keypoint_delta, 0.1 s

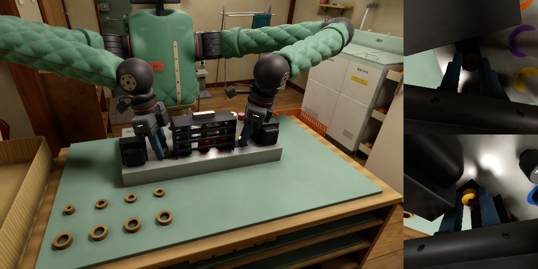R -109 388 564, 23 97 -5, 21 0 98, 24. L 126 387 626, -24 97 4, 21 1 98, 26. Base. Camera 470, 0 51 86, 100 0 0

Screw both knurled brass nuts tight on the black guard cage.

R500497490520500507481500537 L500500513479500490519500467 B500500500
